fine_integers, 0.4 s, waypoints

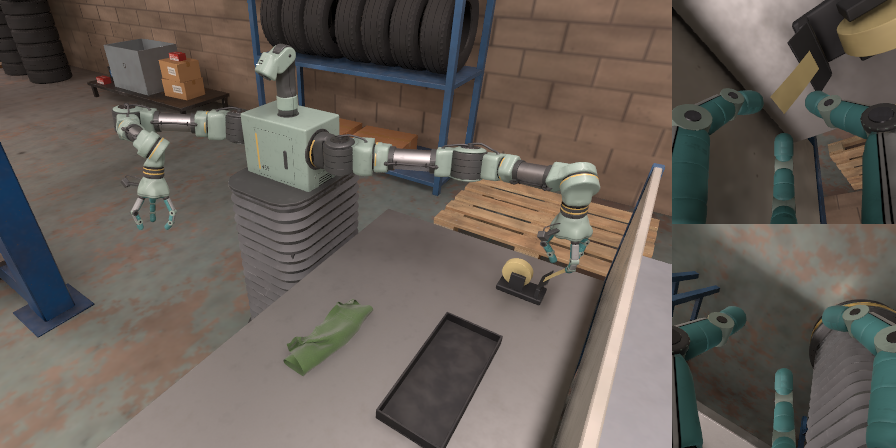R 432 -221 139, 27 0 -96, -96 0 -27, 70, tips 0 -43 147, 38 22 147, -37 21 147. L -78 862 148, -7 12 -99, -4 -99 -12, 40, tips 0 28 146, 24 -14 147, -24 -14 147. Base. Camera 1004 918 854, -67 -50 -54, -59 81 -1
43207,-22114,13886,-20756,20746,-2813,6999,0,-4275,14661,3755,2157,14686,-3716,2148,14683,-7753,86223,14798,-30220,559,1052,4018,0,2838,14628,2426,-1391,14664,-2414,-1403,14665,0,0,0

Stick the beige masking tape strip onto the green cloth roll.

43200,-22155,13887,-20748,20742,-2804,6921,0,-4285,14658,3770,2154,14679,-3731,2146,14676,-7810,86356,12158,-30153,-455,50,3826,0,2692,14627,2229,-1296,14661,-2216,-1309,14662,4,21,-7
